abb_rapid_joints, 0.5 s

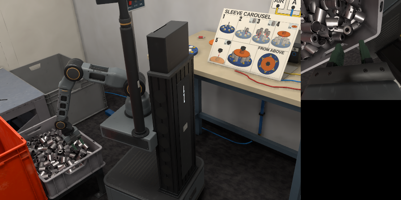R joints -31 63 98 -6 36 63, 396 189 457, -22 -20 -96, -41 -87 28, 41. Torso joints 266. Base. Camera -794 1132 1543, 49 -72 -50, -85 -51 -9
MoveAbsJ [-31.1,62.6,98.1,-5.9,36.2,62.5], vmax, fine, tool0;
g_MoveTo 40.6;
Set_torso [266.0];
Set_base [0.0,0.0,0.0];

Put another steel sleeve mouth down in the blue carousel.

MoveAbsJ [-33.9,71.7,93.8,-6.4,32.1,60.0], vmax, fine, tool0;
